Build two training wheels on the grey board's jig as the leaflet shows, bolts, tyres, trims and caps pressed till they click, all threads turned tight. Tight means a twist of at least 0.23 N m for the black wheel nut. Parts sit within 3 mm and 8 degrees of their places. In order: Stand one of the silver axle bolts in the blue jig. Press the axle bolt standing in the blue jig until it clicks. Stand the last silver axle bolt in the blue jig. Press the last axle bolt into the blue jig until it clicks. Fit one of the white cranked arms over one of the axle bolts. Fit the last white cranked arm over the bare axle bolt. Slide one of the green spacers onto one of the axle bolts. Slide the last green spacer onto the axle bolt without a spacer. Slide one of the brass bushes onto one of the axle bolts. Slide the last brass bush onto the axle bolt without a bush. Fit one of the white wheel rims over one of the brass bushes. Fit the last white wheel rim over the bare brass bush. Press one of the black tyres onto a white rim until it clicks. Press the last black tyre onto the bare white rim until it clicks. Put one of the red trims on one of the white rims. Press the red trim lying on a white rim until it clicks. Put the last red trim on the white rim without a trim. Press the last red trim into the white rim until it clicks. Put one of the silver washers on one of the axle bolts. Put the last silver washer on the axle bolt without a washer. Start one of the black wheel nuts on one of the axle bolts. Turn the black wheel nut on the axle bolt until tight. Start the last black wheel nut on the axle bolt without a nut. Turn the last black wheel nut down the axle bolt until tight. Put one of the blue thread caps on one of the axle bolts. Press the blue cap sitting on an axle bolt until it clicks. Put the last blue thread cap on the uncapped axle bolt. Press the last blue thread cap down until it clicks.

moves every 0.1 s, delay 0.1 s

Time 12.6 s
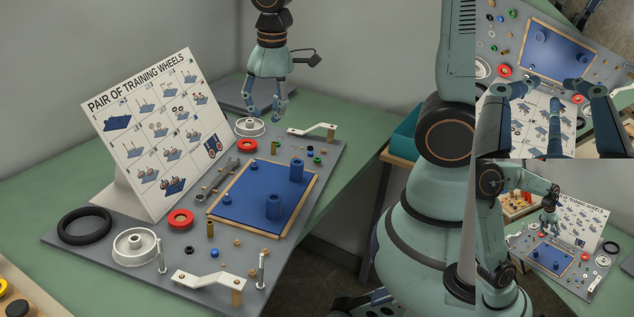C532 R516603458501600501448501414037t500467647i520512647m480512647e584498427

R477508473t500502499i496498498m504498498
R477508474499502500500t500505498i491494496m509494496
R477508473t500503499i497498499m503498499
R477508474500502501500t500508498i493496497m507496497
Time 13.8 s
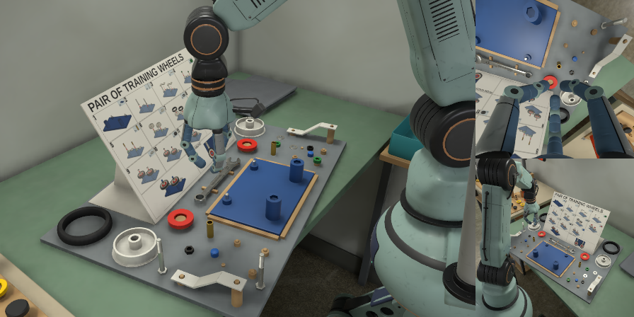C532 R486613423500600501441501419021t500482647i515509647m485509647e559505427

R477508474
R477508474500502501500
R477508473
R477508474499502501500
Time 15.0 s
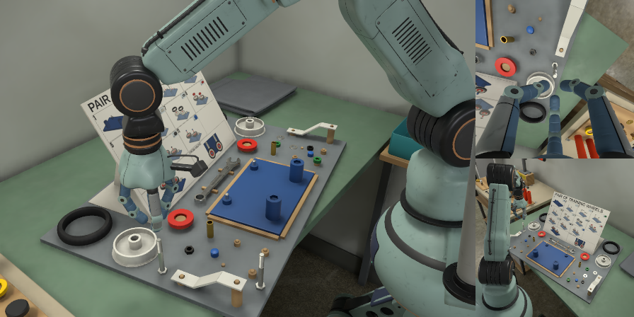C532 R462624396500600500436500423021t500482647i516509646m484509646e536520416

R500500500
hold
hold
hold
R502508500
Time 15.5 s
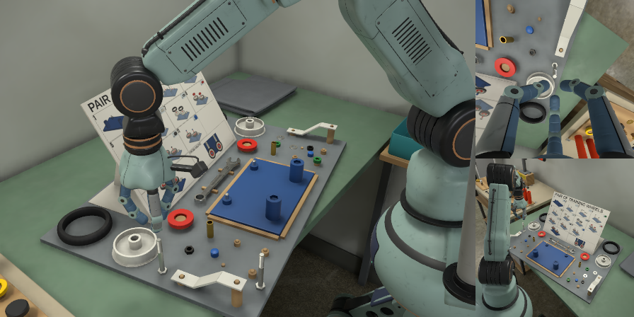C532 R463624396500600500436500423021t500482647i516509646m484509646e536520416

R503517500
R503526500
R502530500
R501525500
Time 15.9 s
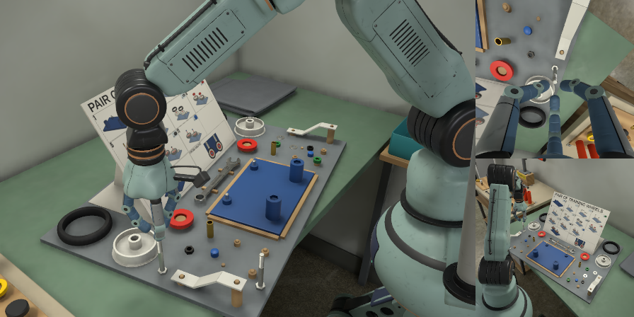C532 R464631396500600500436500423021t500482647i516509646m484509646e534521415

R501517500
R501508500
hold
hold
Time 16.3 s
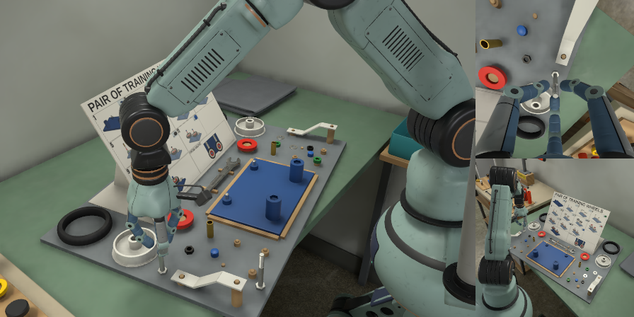C532 R464639396500600500436500423021t500482647i516509646m484509646e531524415

Rt500506500i496498500m504498500
hold
Rt500506500i496498500m504498500
Rt500506500i496497500m504497500
Rt500506500i496497500m504497500
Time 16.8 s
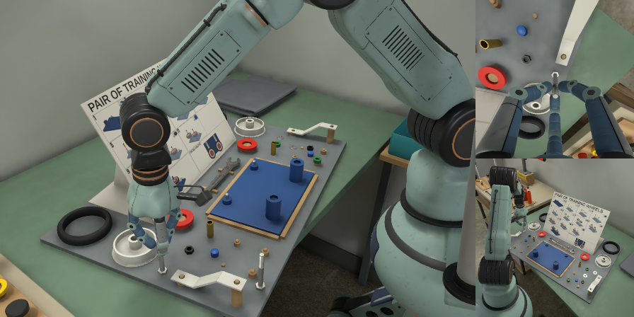C532 R464639396500600500436500423012t500487647i513507647m487507647e531524415

Rt500506500i496497500m504497500
Rt500503498i497498498m503498498
Rt500507495i491495494m509495494
Rt500512492i485491490m515492490
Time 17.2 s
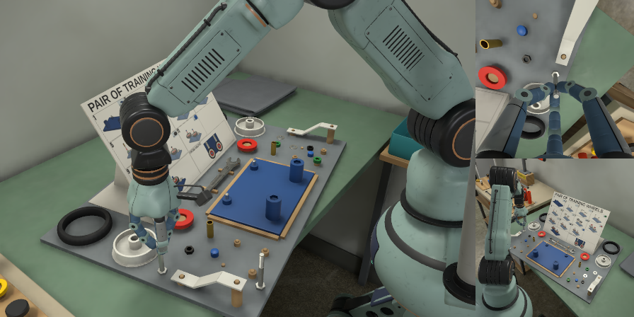C532 R464639396500600500436500423006t500491648i511506647m489506647e531524415

Rt500513492i484491489m516491489
Rt500512493i484491490m516491490
hold
hold
R500494500
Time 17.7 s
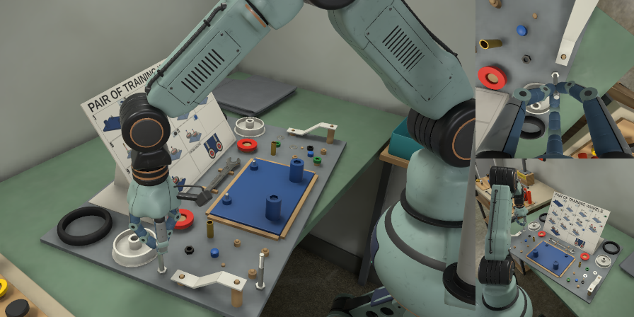C532 R464639396500600500436500423004t500493646i510505646m491505646e531524415

R502489501
R510489507500498500500
R519489513500497500500
R529487520500495500500
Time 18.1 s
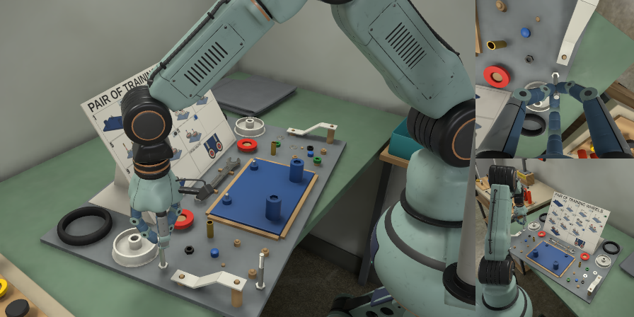C532 R466636397500600500437500422004t500493646i510505646m491505646e533522416

R537485525500494500500
R540484528500493500500
R541484528500493499500
R542483528500493499500
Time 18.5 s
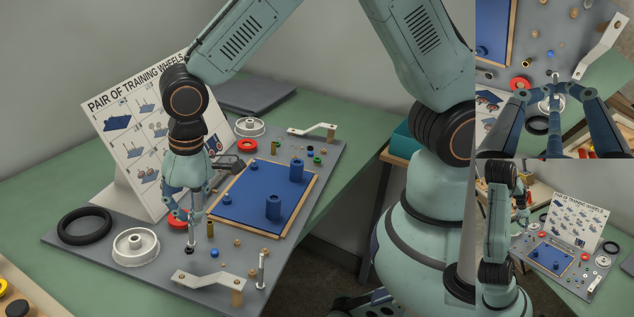C532 R480630407499600500444499417004t500493646i510505646m491505646e546512421

R541483528500493499500
R541483528501493499500
R540484527501493499500t500511494i483491490m516493491
R541484528500493499500
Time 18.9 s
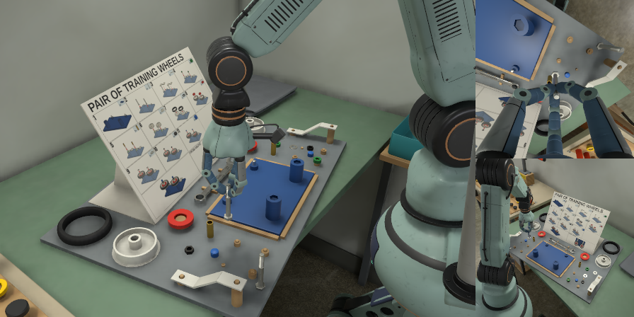C532 R498623419500600499453499412004t500493646i510505646m491505646e564503426

R540484528500494499500
R536486525501494499500
R530490520501495499500
R518499512500497499500
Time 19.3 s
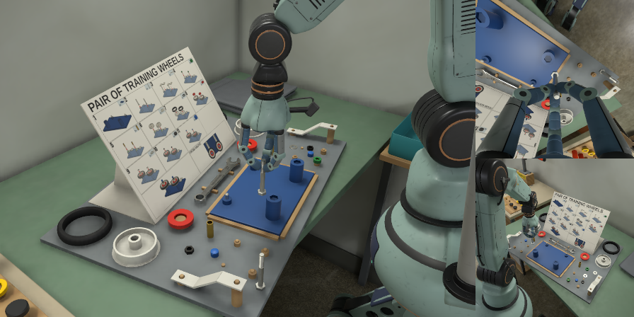C532 R515616431500600499462499408004t500493646i510505646m491506646e582498427

R508505506
R502505503
hold
hold
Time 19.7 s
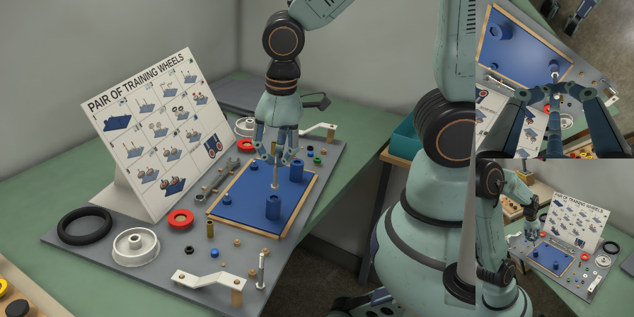C532 R520617434500600499464499407004t500493646i510505646m491506646e585498427

hold
hold
hold
hold
R500506501
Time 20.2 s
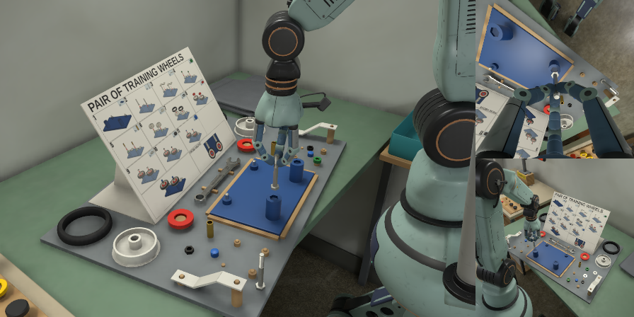C532 R520617435501600499464500407004t500493646i510505646m491506646e585498427

R499512502499500500500
R499514502498501500500
R500513502
R500510501
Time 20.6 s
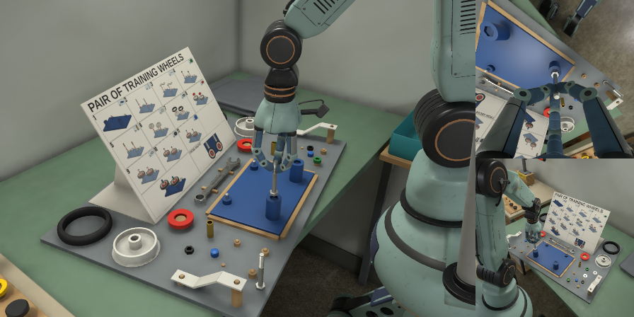C532 R520622435501600498463498407004t500493646i510505646m491506646e582498427

R500507500i482492489m516492490
R500505500
R500504500
R500503500
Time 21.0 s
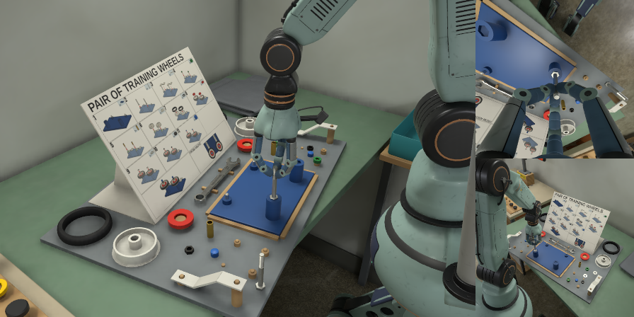C532 R520625435500600498463498407004t500493646i509506646m491505646e579499428

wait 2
Rt500505497i491495495m509496495
Rt500501500i499500500m501500500
Rt500498500i502501500m498501500
Rt500496500i503502500m497502500
Rm497502500
Ri502501500
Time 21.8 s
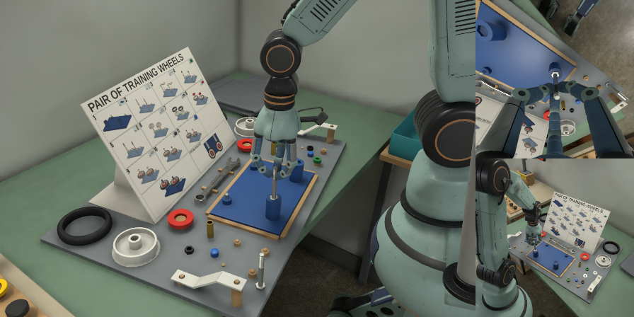C532 R520625435500600498463498407009t500490646i512507646m488507646e578499428

Rt500497500i501500500m499500500
Rt500497500
R500496500
R500490499501500500500t500498500
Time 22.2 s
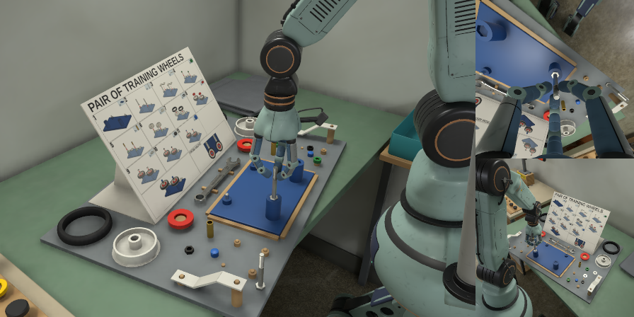C532 R520625435501600498463498407014t500486646i513507646m487507646e578499428

R500486498
R500484498502500501500
R500487499
hold
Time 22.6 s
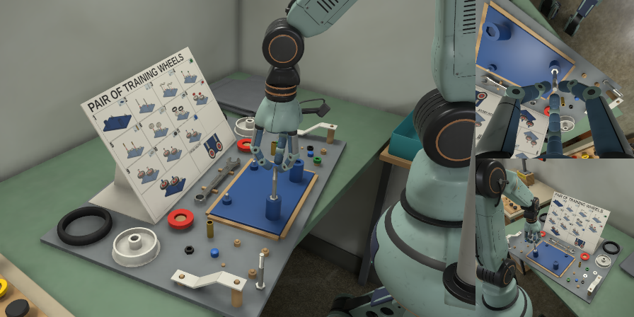C532 R520619435500600500463500407015t500485646i513507646m486507646e583498427

hold
hold
Rt500504500i496498500m504498500
hold
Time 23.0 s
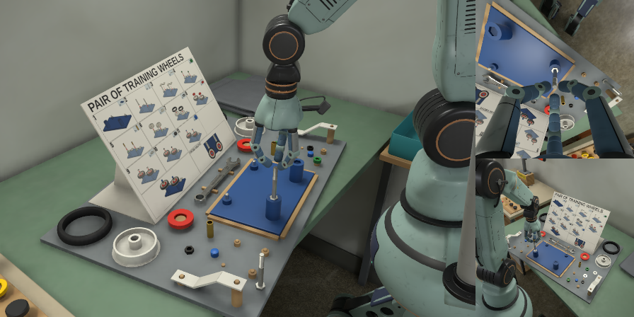C532 R520618435500600500463500407015t500485646i513507646m487507646e584498427

Rt500504500i496498500m504498500
Rt500504500i496498500m504498500
Rt500504500i496498500m504498500
Rt500504500i496498500m504498500
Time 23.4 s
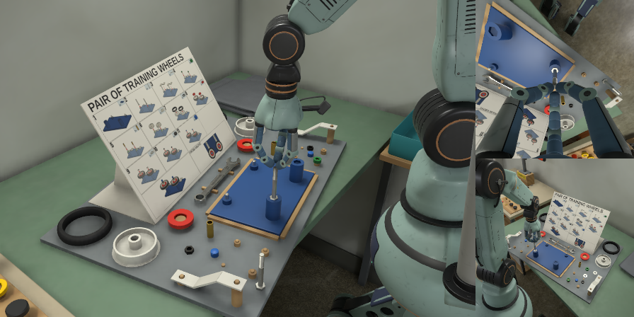C532 R520618435500600500463500407004t500490646i509505647m491505647e584498427

Rt500504500i495497500m504498500
Rt500501500i498499499m501499499
R500502500t500504498i494496497m506497497
R500505500t500505498m507496497
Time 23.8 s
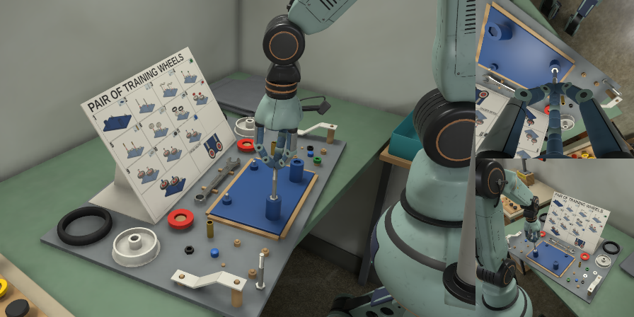C532 R520619435500600500463500407000t500492647i507504648m493504647e584498427

R500508500i494496497
R500510500i494497497m506497497
R500514500t500507497i491495495m508496496
R500516500m508496496
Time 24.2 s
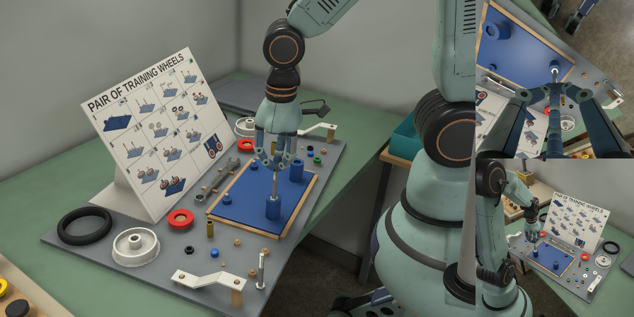C532 R520620435499600500463500407000t500492647i507503647m494503646e583498427

R500517500
hold
Rt500506497i491496496
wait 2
R500511500
R500506500
R500501500
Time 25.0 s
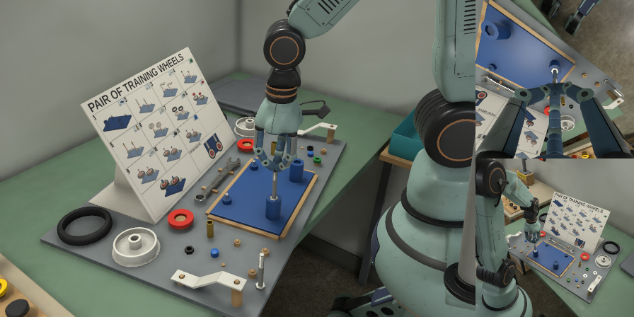C532 R520620435499600500463500407000t500493646i507503646m494503646e583498427

R500497500t500505498i493497497m506497497
R500497500t500502499i498499499m502499499
R500498500t500494500i505503500m495503500
Rt500492500i507504500m493504500
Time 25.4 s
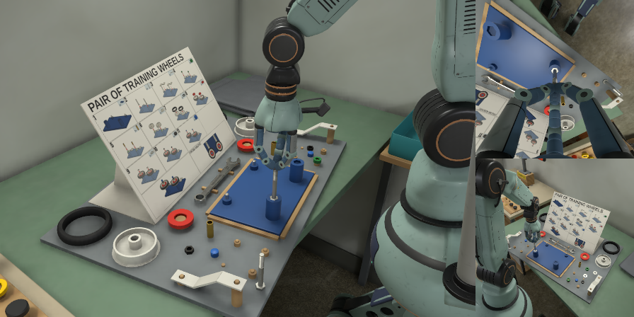C532 R520619435500600500463500407000t500492647i507503647m494504647e584498427

hold
Ri503503500
hold
hold
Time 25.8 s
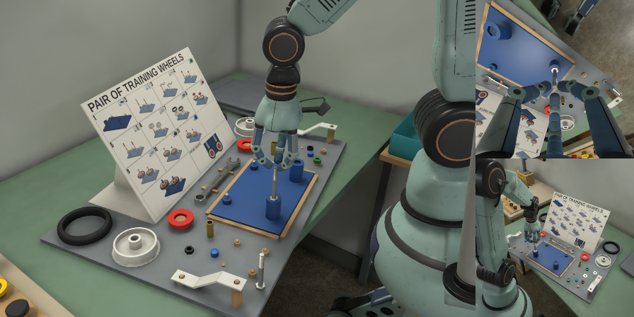C532 R520619435500600500463500407014t500485647i513507647m487508647e584498427

R500501500
R500505500
R500508500
R500510500
R500510500
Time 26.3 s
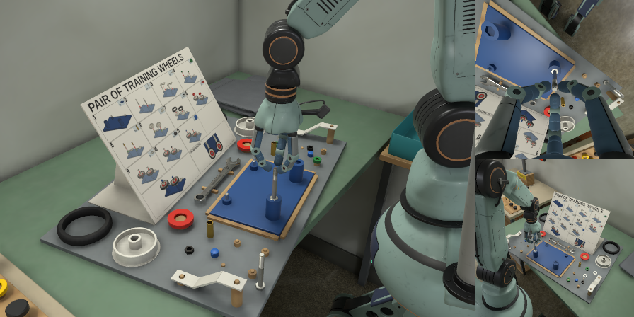C532 R520621435500600500463500407015t500484647i513508647m487508647e582498427

hold
R500502500
hold
Rt500506500i496497500m505497500
hold
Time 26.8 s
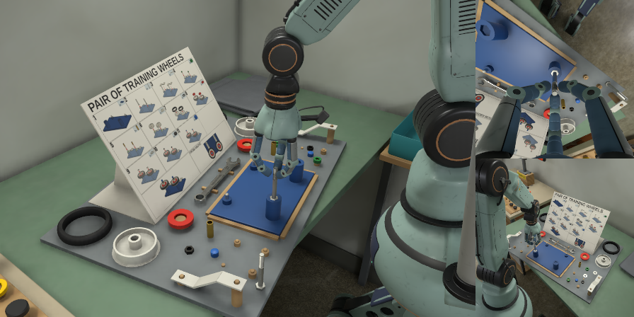C532 R520624435500600500463500407015t500484647i513508647m487508647e580498428

Rt500506500i495497500m505497500
Rt500501499i499500499m505497499
Rt500506497i493496496m508495496
Rt500512493i486492491m514492490
hold
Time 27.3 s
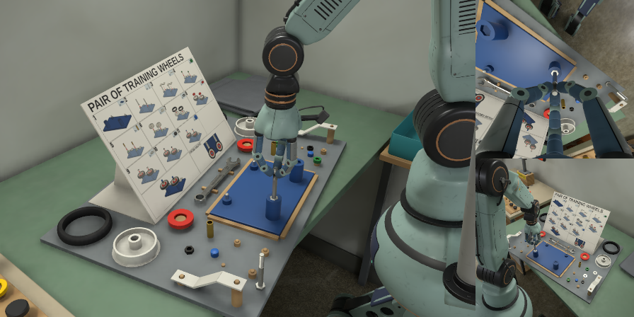C532 R520624435500600500463500407007t500489647i510506647m491505648e580498428

hold
R500499500
R500497500i487492492
Ri486492491m513492491
Rt500512494i485491491m514491491
Rt500514493i483490489m516490489
Rt500515492i482489488m518489488
Ri482489487
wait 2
Rt500508496i490494494m509494494
Rt500501500i500500501m501500500
Rt500498500i502501500m498501500
Rt500496500i503502500m497502500
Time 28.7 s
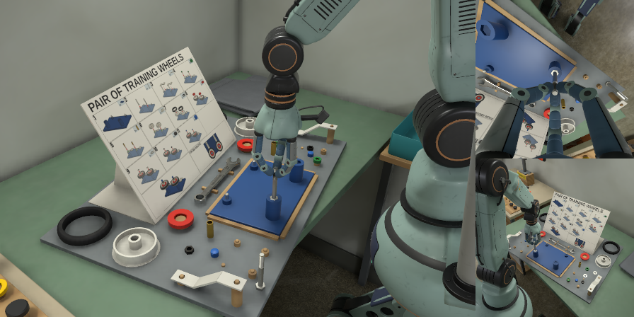C532 R520623435500600500463500407007t500489647i511506647m491506647e580498428

Rt500492499i506504499m492504499
Ri506504499
Ri504502500
Rt500499500m498501500
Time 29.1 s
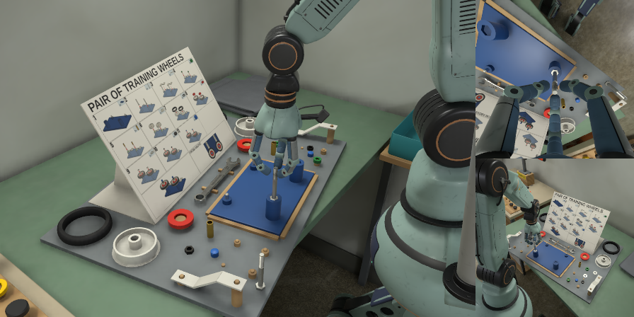C532 R520623435500600500463500407021t500481646i516509646m485509646e581498428

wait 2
R500499500
R500497500
R500489499
R500478498
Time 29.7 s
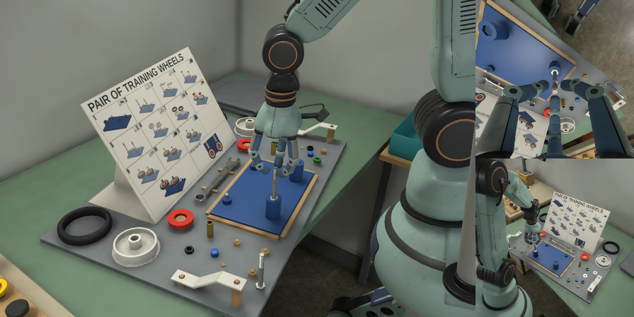C532 R520622435500600500463500407023t500481646i517510647m484510646e581498428

R499476490500502500500i499500500m500499500
R496486477500505500500
R492497465500507499500t500501500
R490505456500508499500
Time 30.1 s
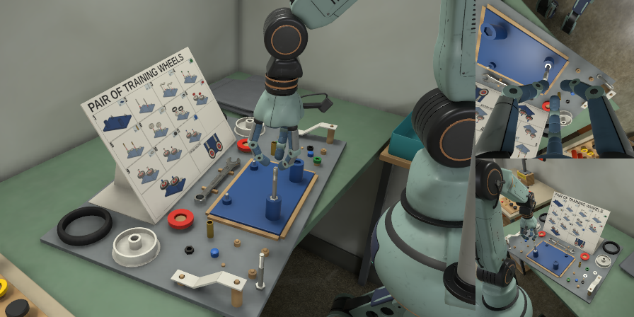C532 R519614428499600500459500409022t500481647i516510647m483509646e587497427

R490509450499509500500
R491510448499510500500
R491509449499510500500
R490509449499510501500
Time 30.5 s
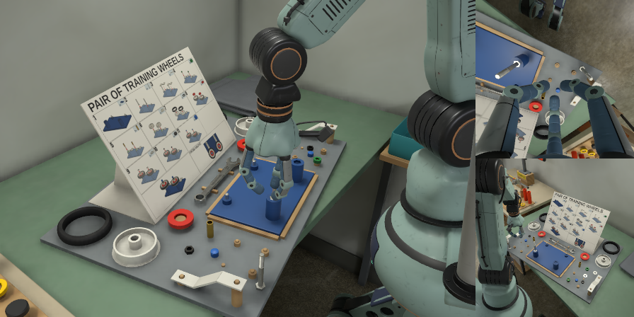C532 R515618407500600501447501415021t500482646i516510647m484509646e579499426

R491510453499509501500
R492510460499508500500
R494510473499506500500
R497510486
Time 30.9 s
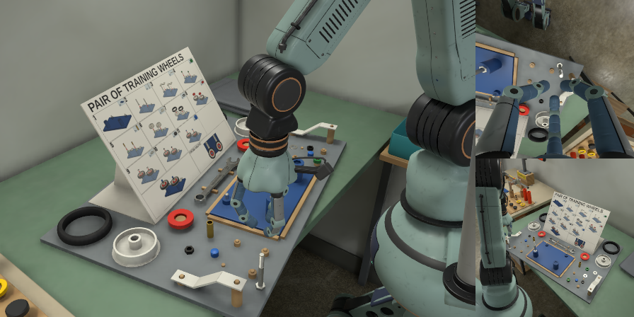C532 R511622388500600501436501423021t500482646i516510647m484509646e569501421

R499508495
R500504499499500500500
hold
hold
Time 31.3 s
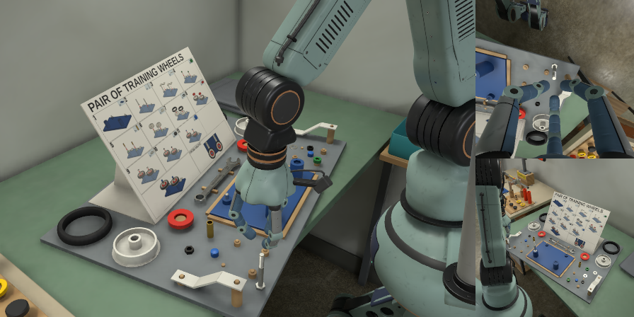C532 R511624386500600500435500424021t500482646i516510647m484509646e565502419

hold
hold
R500509501
R500518501
R500526501
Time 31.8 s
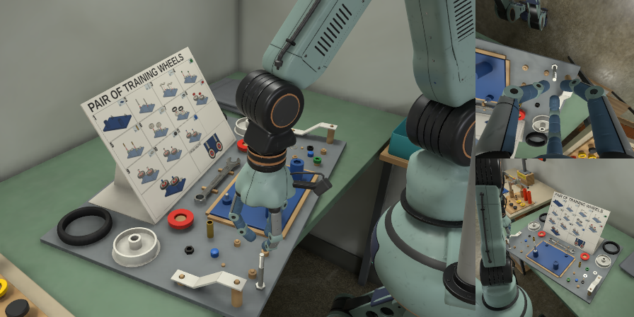C532 R511627386500600500435500424021t500482646i516510647m484509646e564503418

R500530501
R500525500
R500516500
R501508500
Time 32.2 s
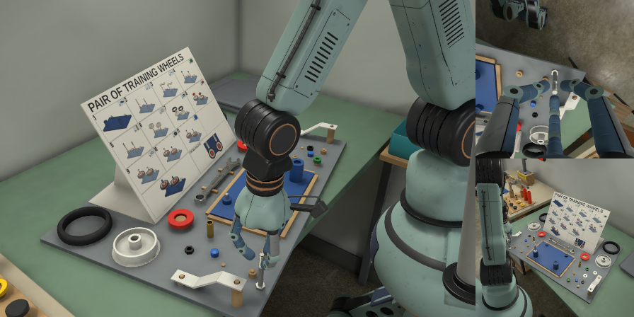C532 R511638386500600500435500424021t500482646i516510647m484509646e556506415

hold
R500500500
Rt500505500i496497500m504498500
hold
Rt500505500i495497500m504498500
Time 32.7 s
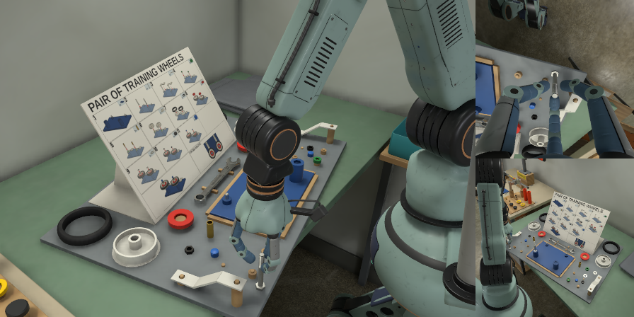C532 R511639386500600500435500424020t500483647i515509647m484509646e555507414

Rt500505500i495497500m504498500
Rt500505500i495497500m504498500
Rt500505500i495497500m504498500
Rt500501500i498499499m501500500
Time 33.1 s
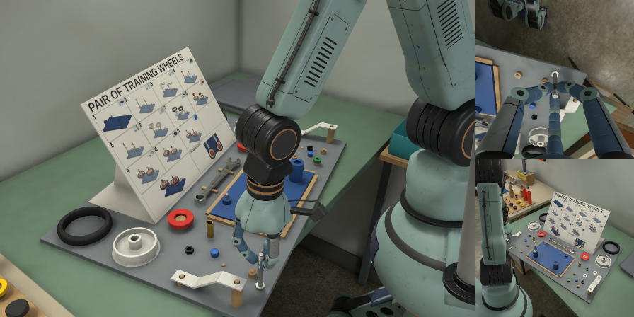C532 R511639386500600500435500424008t500489647i510506647m489506647e555507415

Rt500505497i492496495m506496496
Rt500510494i486492491m512493492
Rt500513492i483490488m516491489
Ri484490489m516492490
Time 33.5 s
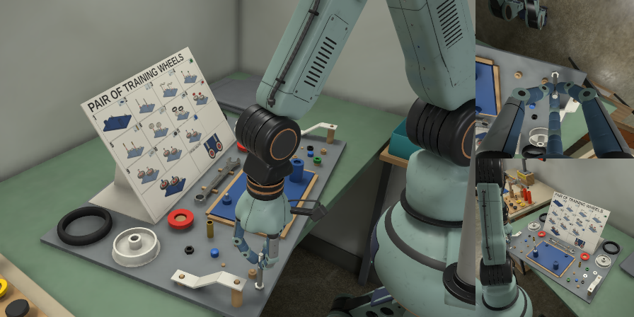C532 R511639386500600500435500424005t500491646i509505647m490505646e555507414

Rt500510494i486491491m513493492
Rt500508496i489493493m510495494
hold
hold
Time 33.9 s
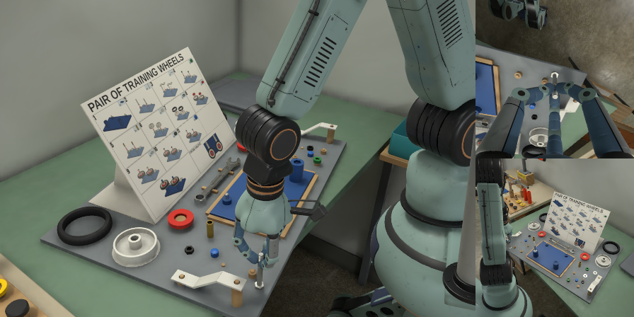C532 R511639386500600500435500424004t500491646i508505646m490505646e555507414

R500492500
R500482500
R500467500
R500454501
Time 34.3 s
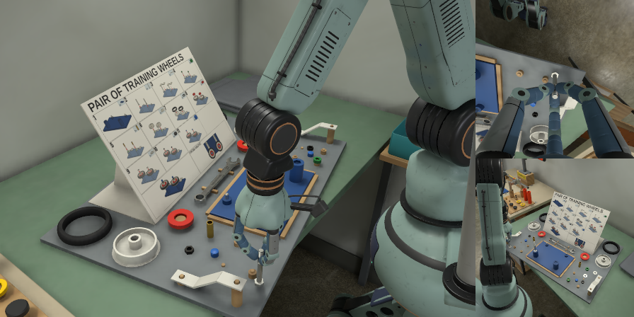C532 R511635386500600500435500424005t500491646i508505646m490505646e558505416

R502448506i488492493m511494494
R505449513t500510495i487491492m513493493
R508460527500501499500t500512493i485490490m514493491
R512472540500502499500m515492491
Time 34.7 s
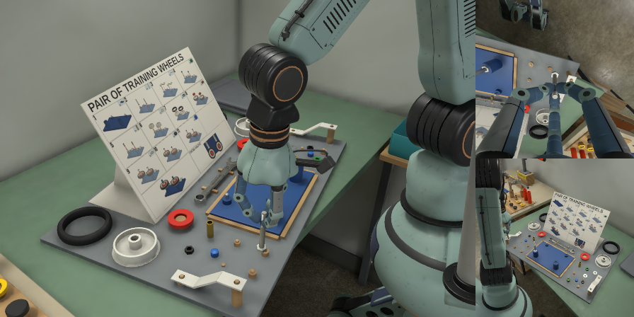C532 R512614389499600500435499424005t500491646i509505647m490505646e573500423

R515482549500502500500
R516489552501502500500i484490489
R517492553501502499500
R517493554501502499500
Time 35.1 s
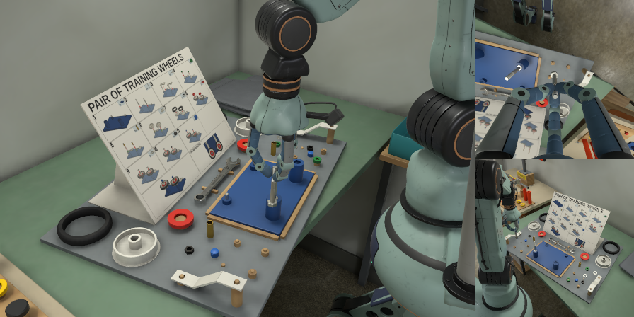C532 R518605409499600499433499425004t500491646i509505646m490505646e589497428

R516493554501502500500
R517493554501502500500
R517492553501502500500
R516492553502502499500
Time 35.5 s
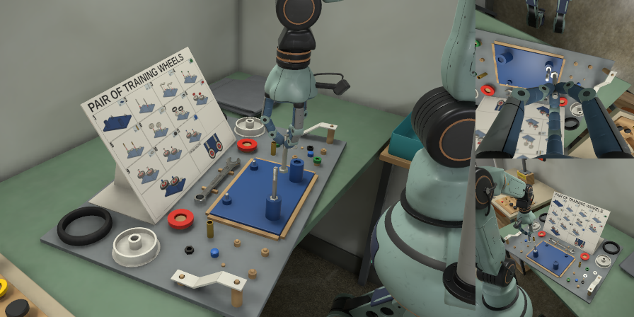C532 R525602432500600498431499427004t500491646i508505646m490505646e600497425

R516493555502502499500
R516493555501502500500
R516495553501502500500
R516500550502502499500
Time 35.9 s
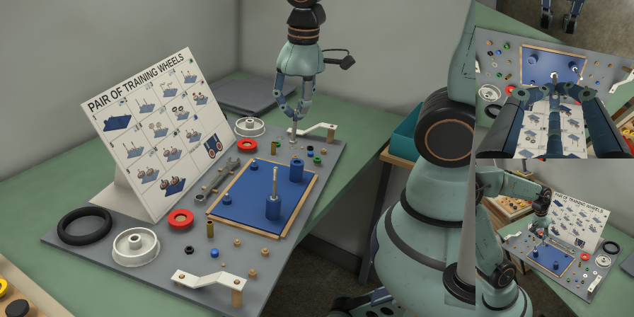C532 R532598454499600498429499429004t500491646i508505646m490505646e600497418

R512516539
R507531525501501499500
R503538512
R501537504
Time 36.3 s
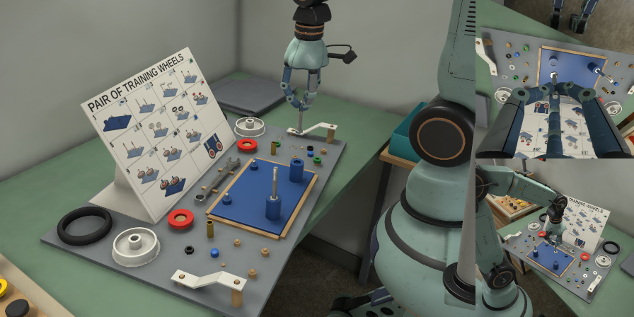C532 R537604471500600499428499431004t500491646i508505646m490505646e591497420

R500528500
R500518500
R500508500
Rt500508496i489492493m510495495
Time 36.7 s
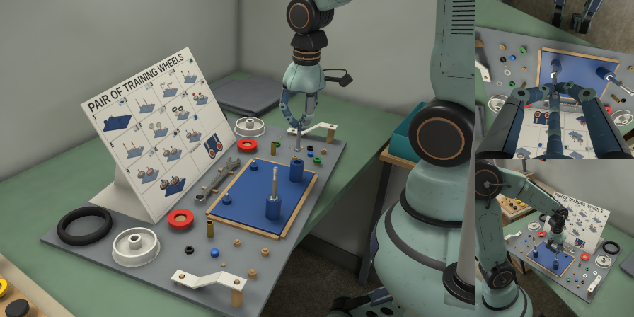C532 R537617472501600499428500431004t500491646i508505646m490505646e584498426

hold
hold
hold
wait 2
R501506499500498500500
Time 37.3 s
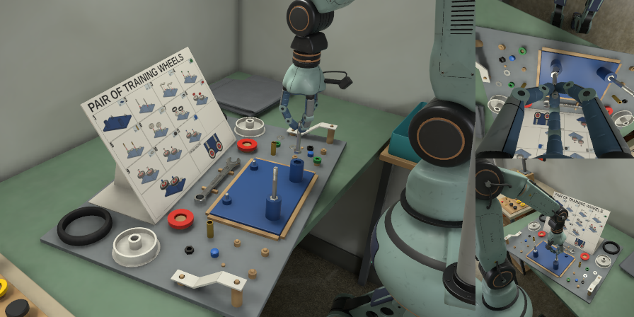C532 R537617472500600500428500431005t500491646i509505646m490505646e584498426

R501511498500495500500
R500513498499494500500
R500512498499495500500
R501509499
